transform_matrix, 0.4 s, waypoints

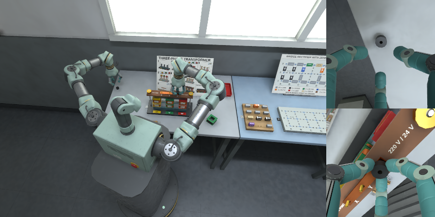R 506 -53 202, 1 0 -100, -90 -44 -1, 18, tips 0 -18 146, 14 9 146, -14 10 146. L 498 487 90, 0 0 -100, 57 -83 0, 43, tips 0 29 147, 25 -15 147, -26 -15 146. Base. Camera -287 -358 1175, 52 28 -81, 43 -90 -3
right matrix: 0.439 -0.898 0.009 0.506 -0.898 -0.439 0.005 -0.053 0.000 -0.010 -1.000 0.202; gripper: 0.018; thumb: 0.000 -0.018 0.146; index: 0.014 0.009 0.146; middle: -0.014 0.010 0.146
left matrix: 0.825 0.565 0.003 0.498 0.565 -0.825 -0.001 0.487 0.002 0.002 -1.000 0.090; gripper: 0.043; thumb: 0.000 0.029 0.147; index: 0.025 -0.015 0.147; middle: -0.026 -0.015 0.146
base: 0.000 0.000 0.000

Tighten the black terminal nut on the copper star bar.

right matrix: -0.563 -0.827 0.003 0.506 -0.827 0.563 0.001 -0.051 -0.002 -0.002 -1.000 0.201; gripper: 0.004; thumb: 0.000 -0.006 0.141; index: -0.001 -0.001 0.138; middle: 0.001 0.000 0.137
left matrix: 0.825 0.565 0.003 0.498 0.565 -0.825 -0.001 0.487 0.002 0.002 -1.000 0.089; gripper: 0.042; thumb: 0.000 0.029 0.146; index: 0.025 -0.014 0.146; middle: -0.025 -0.015 0.147
